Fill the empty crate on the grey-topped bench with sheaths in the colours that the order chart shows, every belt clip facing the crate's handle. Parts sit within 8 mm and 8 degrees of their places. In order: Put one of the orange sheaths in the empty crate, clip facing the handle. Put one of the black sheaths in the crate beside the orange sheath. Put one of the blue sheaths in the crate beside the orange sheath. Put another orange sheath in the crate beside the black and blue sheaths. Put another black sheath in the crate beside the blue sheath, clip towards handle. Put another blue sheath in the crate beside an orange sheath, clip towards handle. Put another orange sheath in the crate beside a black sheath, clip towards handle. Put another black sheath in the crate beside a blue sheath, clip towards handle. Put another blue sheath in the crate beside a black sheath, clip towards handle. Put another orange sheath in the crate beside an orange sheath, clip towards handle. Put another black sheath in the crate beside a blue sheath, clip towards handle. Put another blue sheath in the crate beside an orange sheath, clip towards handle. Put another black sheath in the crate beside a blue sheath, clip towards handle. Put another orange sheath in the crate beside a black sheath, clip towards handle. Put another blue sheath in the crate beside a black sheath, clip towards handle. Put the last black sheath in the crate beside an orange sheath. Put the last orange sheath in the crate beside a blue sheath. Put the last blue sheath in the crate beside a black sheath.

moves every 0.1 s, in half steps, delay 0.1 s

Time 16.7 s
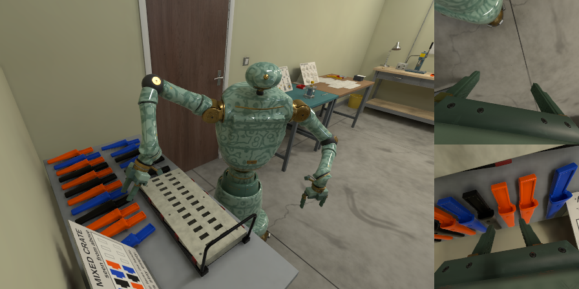C529 R415665420456581462566500425052e434566488 L647725480500600501599500517110e678651542

R499526502
R500556500499500502500
R499572497
R499574497
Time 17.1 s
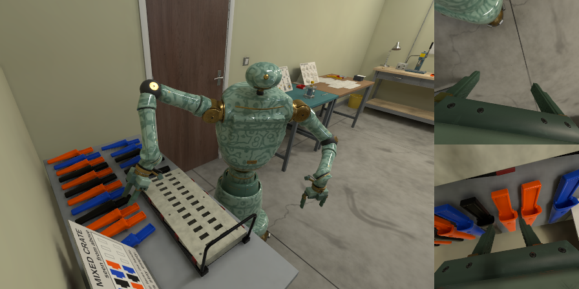C529 R415673420455581462566500425052e431571487 L647725480500600501599500517110e678651542

R499560502497500501500
R501542503497500501492
R502524501
R500510500
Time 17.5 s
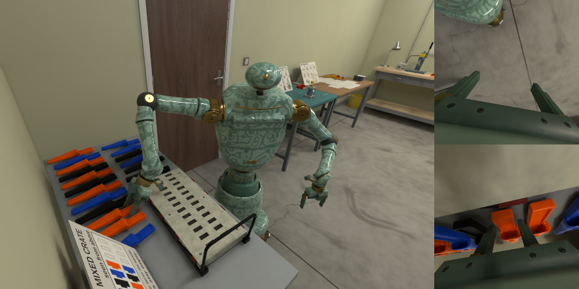C529 R415685420455580461565500424044e427585486 L647725480500600501599500517110e678651542

hold
R501502503
R501502503500500500460
R500500500500500500460
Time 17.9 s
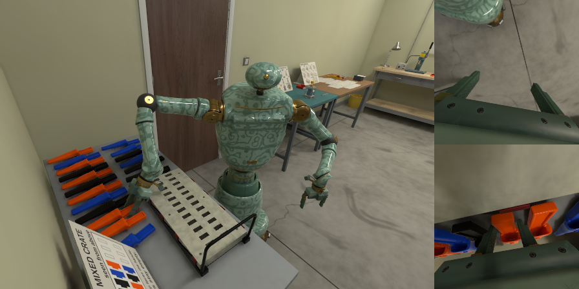C529 R415686420455580461565500424036e426587486 L647726480500600501599500517110e678651542

R500496500500500500490
R502472501501502498490
R504444500501506494490
R512424497498514486500
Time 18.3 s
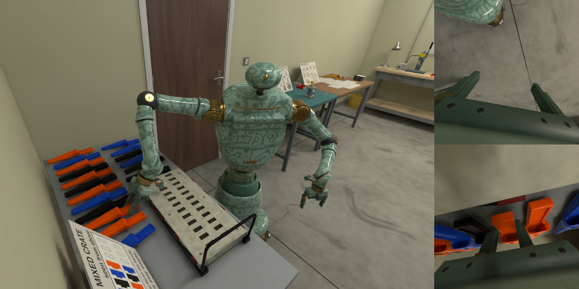C529 R415682419456581462565499424035e427584486 L647726480500600501599500517110e678651542

R522418495497522477500
R533422486499526473500
R547430480500526471500
R559436472498526471500
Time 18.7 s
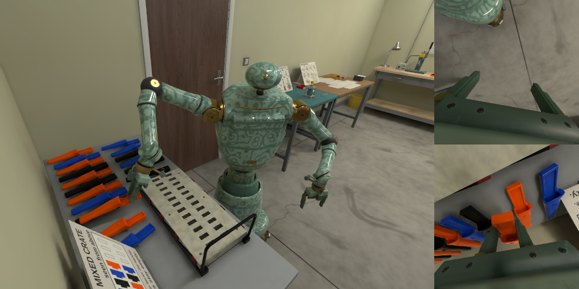C529 R421665417464587467550488414035e432569488 L647726480500600501599500517110e678651542

R570444466497524472500
R576452464497524472500
R578458463497526472500
R579460461498526471500
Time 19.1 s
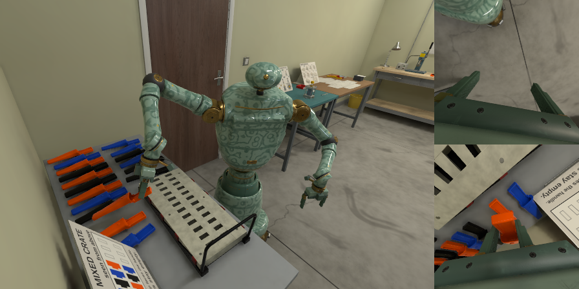C529 R436654410477593471528478407035e435564487 L647726480500600501599500517110e678651542

R579460461498526471500
R578460463497526472500
R578460463497526472500
R579462461495526472500
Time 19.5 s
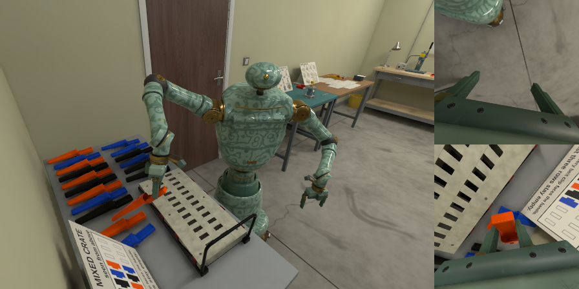C529 R454645402492596473503474404035e439564481 L647726480500600501599500517110e678651542

R577462460495526472500
R577464460495526472500
R580466459496526470500
R578466459496524470500
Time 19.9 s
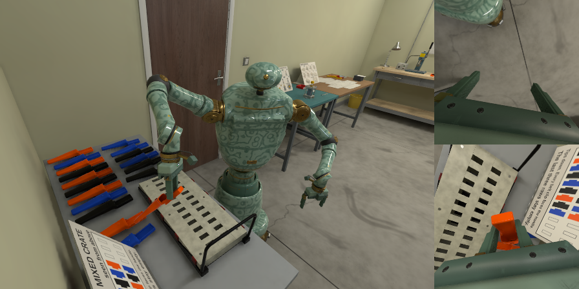C529 R472637393507596472478474406035e443563475 L647726480500600501599500517110e678651542

R577468460497524472500
R577470460497526472500
R577474460495526472500
R578478459495528472500
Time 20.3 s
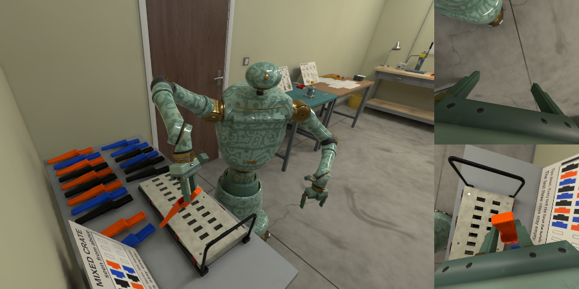C529 R489631384521592468455480413035e449562468 L647726480500600501599500517110e678651542

R576480460495526472500
R573484461495526472500
R568490463497526472500
R555494470497526472500
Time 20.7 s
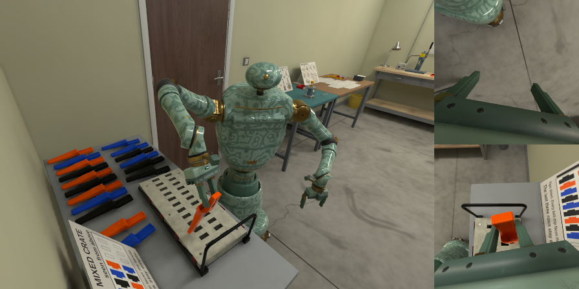C529 R506627376533586460435490424035e455563462 L647726480500600501599500517110e678651542

R540498479495526472500
R520500489498516481500
R504500495499506493500
hold
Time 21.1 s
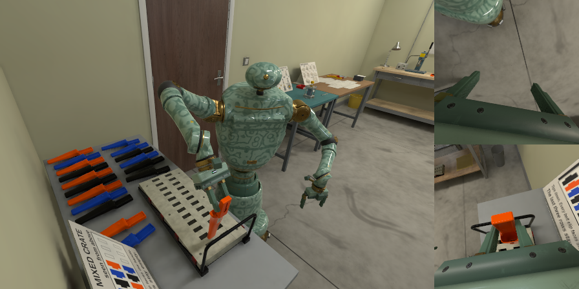C529 R513627372540579454424500435035e458564459 L647726480500600501599500517110e678651542

hold
R500516491499502502500
R500530480501502503505
R500530485
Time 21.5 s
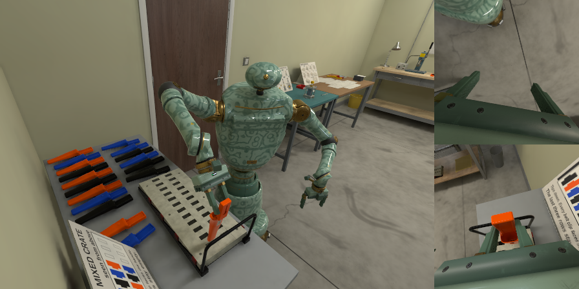C529 R513629370539579453423500436035e459565458 L647726480500600501599500517110e678651542

R500522496
R497522503
R495528506
R495532506
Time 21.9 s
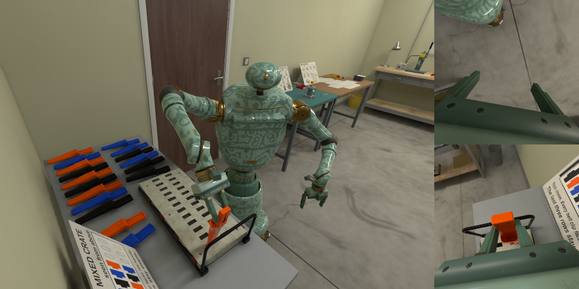C529 R513635369539580454423500436035e460568455 L647726480500600501599500517110e678651542

R496532505
R496526505
R498520505
hold
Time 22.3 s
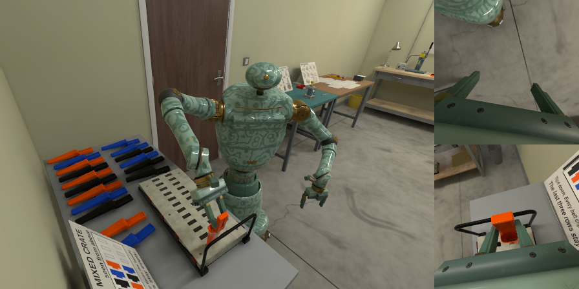C529 R512642370539580454423500436035e459570454 L647726480500600501599500517110e678651542

hold
hold
R499506502503500499517
hold
R500502500500500500500
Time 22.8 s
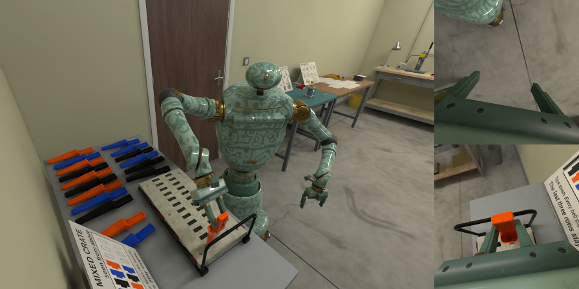C529 R512642370539580454423500436047e459571454 L647726480500600501599500517110e678651542

hold
R496496505
R475488522501494507500
R451478539500488513500
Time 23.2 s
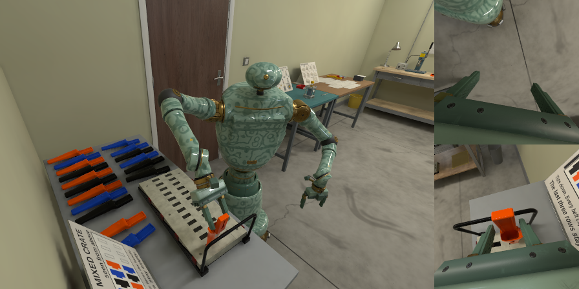C529 R512643370539580454423500436052e458571454 L647726480500600501599500517110e678651542

R436484548502480521500
R429496549504476526500
R427506548503474528500e461500537
R427510550503472528500
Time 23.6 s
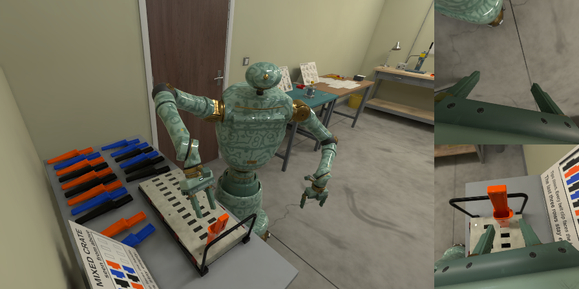C529 R499640379533585459433490426052e451567463 L647726480500600501599500517110e678651542

R425514549505472528500
R426514547505474528500
R426516546503474528500
R426518546502472529500
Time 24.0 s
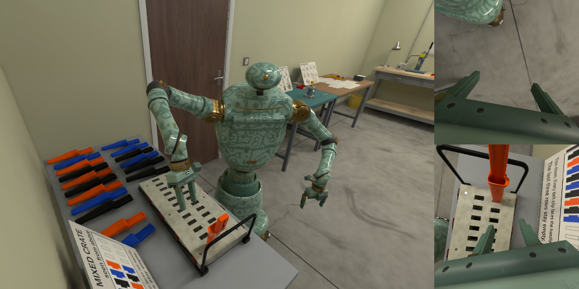C529 R483643390522591466453479414052e443567471 L647726480500600501599500517110e678651542

R425518545504474530500
R425518545505474528500
R425520545505474528500
R425520545504474530500
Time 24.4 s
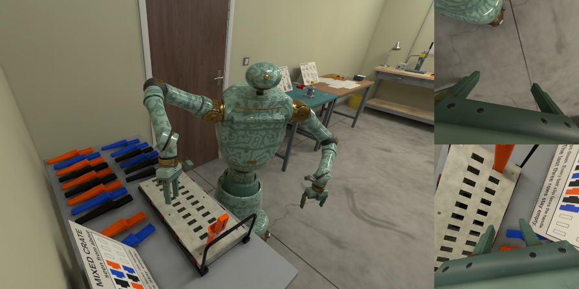C529 R466647399509595471477473406052e438567478 L647726480500600501599500517110e678651542

R425522543502474529500
R425522543503472528500
R424522542505474528500
R424522542504474530500
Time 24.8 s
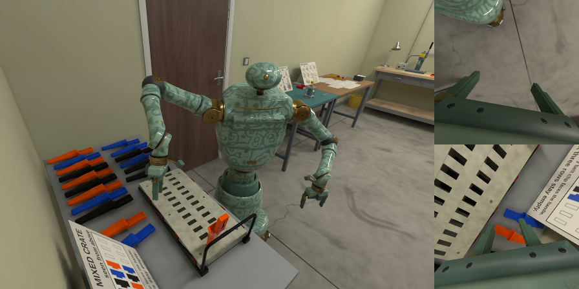C529 R450651408494596472503472404052e434566486 L647726480500600501599500517110e678651542

R426524541502474529500
R426524541502474529500
R426524541504474530500
R427526539505474528500
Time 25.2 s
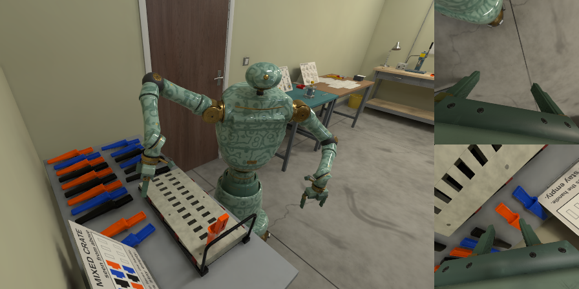C529 R433657417479593471528477407052e433564492 L647726480500600501599500517110e678651542

R428526538503474528500
R428528538502474529500
R430530538502474529500
R433532536503474528500
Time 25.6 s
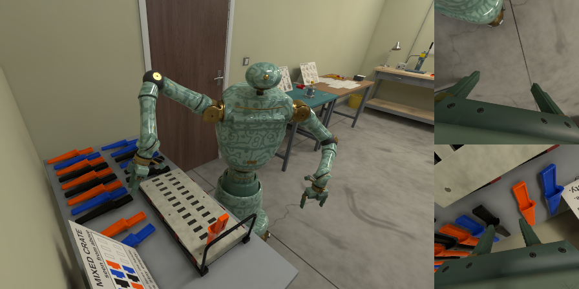C529 R417663425466588467550487414052e433563495 L647726480500600501599500517110e678651542

R442536531503478523500
R454538523500482520500
R475524513499490513500
R491508505500498504500
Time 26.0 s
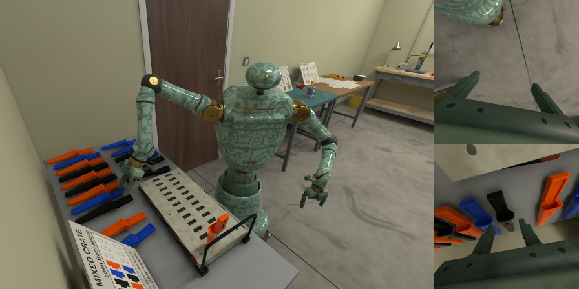C529 R404671432457582461566499425052e429569497 L647726480500600501599500517110e678651542

hold
hold
R502534501
R503564503498498499500
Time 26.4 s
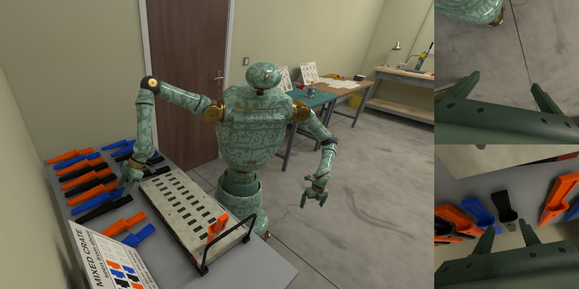C529 R403672433456581461567500425052e429570498 L647726480500600501599500517110e678651542

R501560503
R500540500499500502492
R502522501
R502508501500500500500
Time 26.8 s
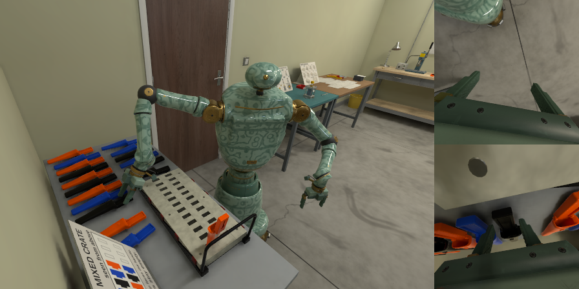C529 R403684433456581460567500426044e424581497 L647726480500600501599500517110e678651542

hold
R499500502
R500500500500500500460
R500500500500500500460
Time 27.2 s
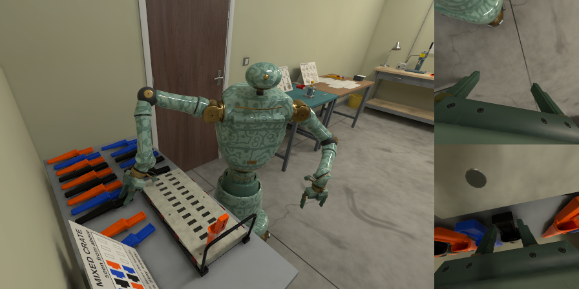C529 R404685433456581460567500426044e424582497 L647726480500600501599500517110e678651542

R500498500500500500490
R499498502500500500490
R500494500500500500490
R502472501499502497500
R504446500499506493500
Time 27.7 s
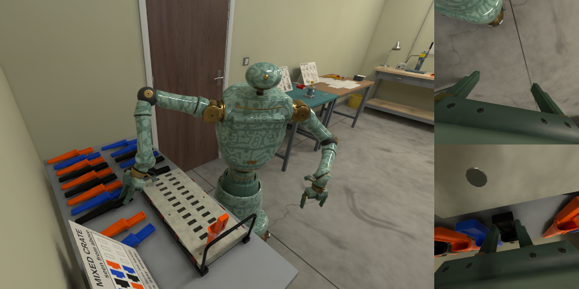C529 R404685433456581460567500426035e424582497 L647726480500600501599500517110e678651542

R512430497500514487500
R525426494499520478500
R539428487498524475500
R553432480498524475500
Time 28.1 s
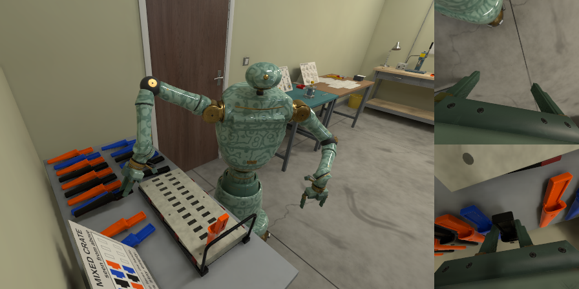C529 R406671432461585464559493420035e430568497 L647726480500600501599500517110e678651542

R567440473499524473500
R579448470497524472500
R586456466497524472500
R589460464499524473500
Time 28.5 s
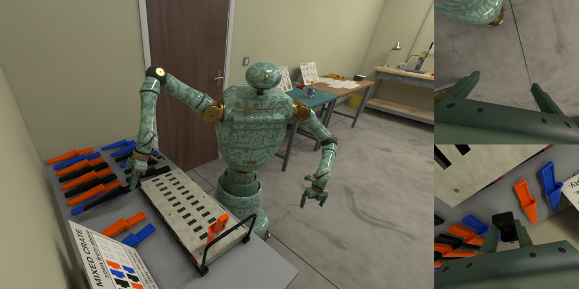C529 R421658427472591469540482410035e437557496 L647726480500600501599500517110e678651542

R594464463499524473500
R594464463497526472500
R594464463497526472500
R593464465497524472500
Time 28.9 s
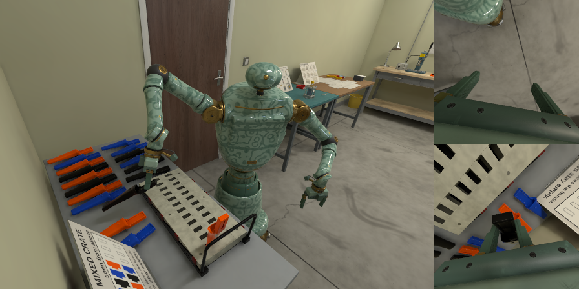C529 R441649419484595472518475405035e439556493 L647726480500600501599500517110e678651542

R594464463497524472500
R594466463497524472500
R594466463497526472500
R592466463497526472500
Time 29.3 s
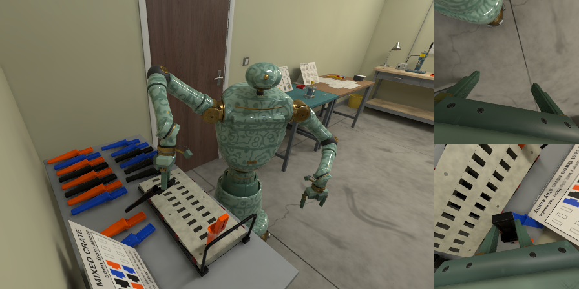C529 R461642411498596472494472404035e441556487 L647726480500600501599500517110e678651542

R594468463497524472500
R592468463497524472500
R592470463497526472500
R593472461497526472500
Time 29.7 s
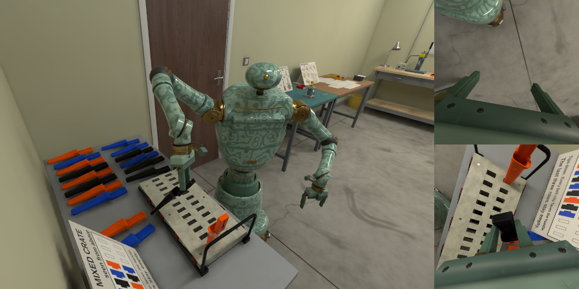C529 R482635403512595470471475408035e446555480 L647726480500600501599500517110e678651542

R593474461497524472500
R591476460495524472500e521510463
R589480459495526473500e516520461
R584484459497526472500e518522460
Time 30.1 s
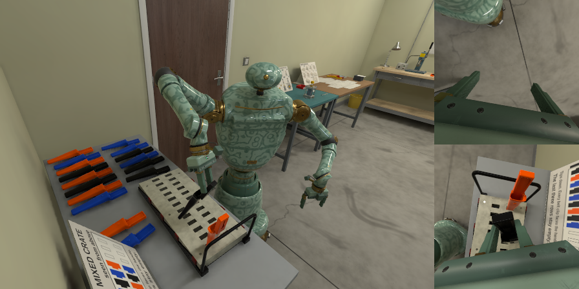C529 R503630394524591465449481416035e453555471 L647726480500600501599500517110e678651542

R577488460497524472500e517524462
R570490462496524474500e514528465
R552494467497526472500e505526474
R533500476496524474500e498520486
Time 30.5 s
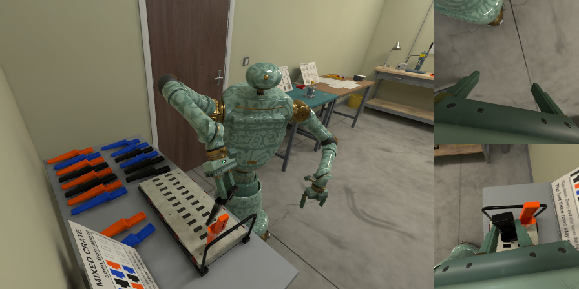C529 R520627386534584459432492427035e457560462 L647726480500600501599500517110e678651542

R515500487497514483500
hold
hold
hold
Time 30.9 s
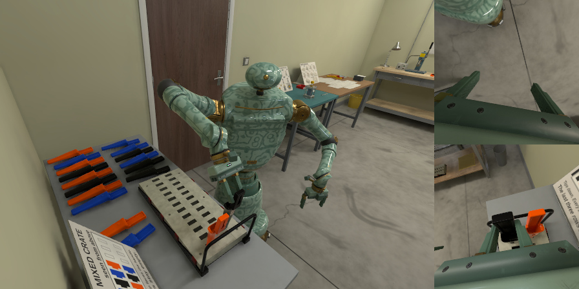C529 R525627382539579454424500435035e457563460 L647726480500600501599500517110e678651542

R500498500
hold
R500498500
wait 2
R508510493500502500500
R513520486500502500505e513512482
R509524489e507516484
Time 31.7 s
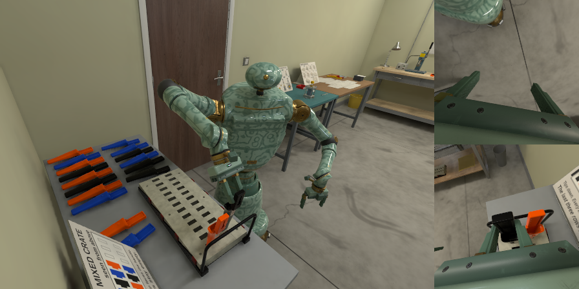C529 R525628382539579453423500436035e458563459 L647725480500600501599500517110e678651542

R502522496
R498522504
R498526505
R495532506e492518494
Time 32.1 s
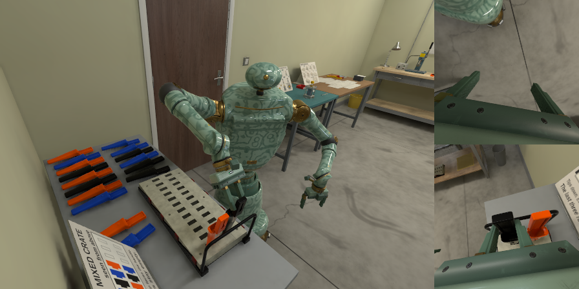C529 R527633380539579453423500436035e459566457 L647726480500600501599500517110e678651542

R495534506e488526492
R496526505e491518496
R498518504
R498510504
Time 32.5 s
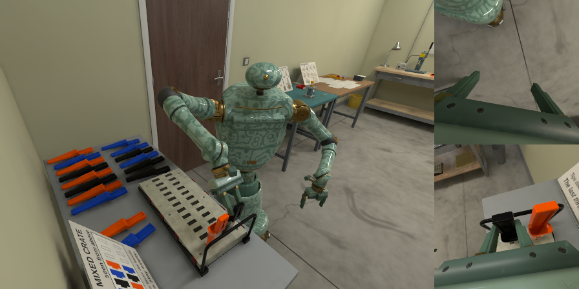C529 R526641381539579453423500436035e458570456 L647726480500600501599500517110e678651542

R498506504
hold
hold
R499506502503502499517
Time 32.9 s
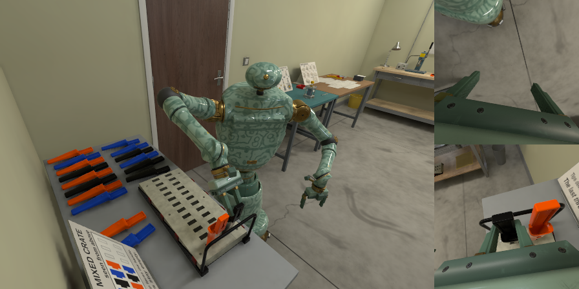C529 R526641381539579453423500436035e458570456 L647726480500600501599500517110e678651542

hold
R499506502502500501500
hold
R487492509498496504500
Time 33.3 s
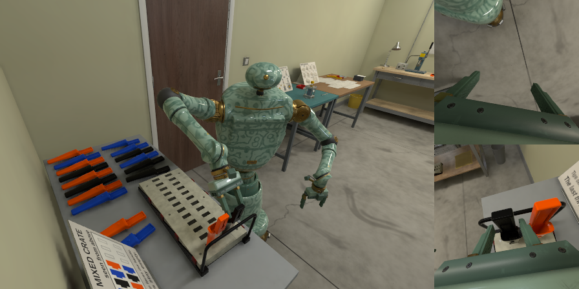C529 R526642381539579453423500436052e458570455 L647726480500600501599500517110e678651542

R464482521499488511500
R449480525501482518500
R444492521501476522500
R446502517502472525500
